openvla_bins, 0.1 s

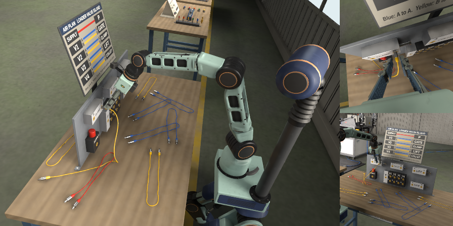R -273 -45 1186, -58 60 55, 17 -57 81, 26. Base. Camera 955, 11 -80 -59

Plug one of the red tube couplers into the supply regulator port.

143 125 116 129 122 124 48 128 128 128
